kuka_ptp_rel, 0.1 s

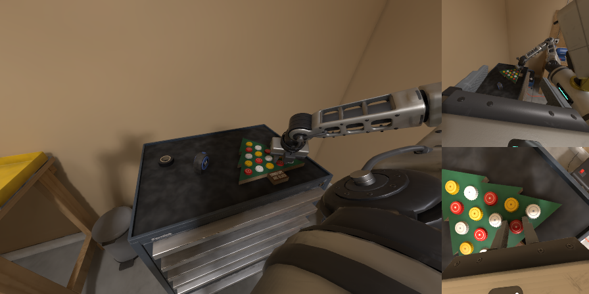R joints 44 117 -68 127 -116 54 82, 280 -533 33, 26 -35 -90, -80 -60 0, 29. L joints 82 38 -21 99 -50 79 -30, 353 98 469, -9 -98 -18, -96 13 -25, 110. Torso joints 470. Base. Head -42 34. Camera 106 -60 401, 61 -55 -57, -67 -74 0

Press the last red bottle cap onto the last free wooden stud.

R: PTP_REL {A1 -0.02, A2 -0.04, A3 -0.03, A4 -0.05, A5 -0.02, A6 -0.03, A7 0.00}
R: GRIP(0.0)
